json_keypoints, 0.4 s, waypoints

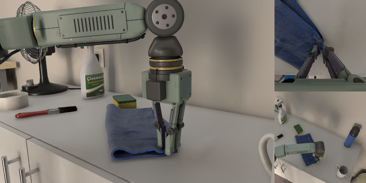R 220 -702 26, 2 -3 -100, -78 -63 0, 13. Camera -233 -536 236, 95 -22 -21, -23 -97 -2
{"arm": {"points": [217.0, -698.4, 145.5, 232.7, -691.6, 25.6, 207.0, -712.4, 25.6]}}

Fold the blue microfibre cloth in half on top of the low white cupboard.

{"arm": {"points": [211.3, -703.0, 145.1, 236.1, -688.8, 25.2, 192.3, -724.1, 25.2]}}
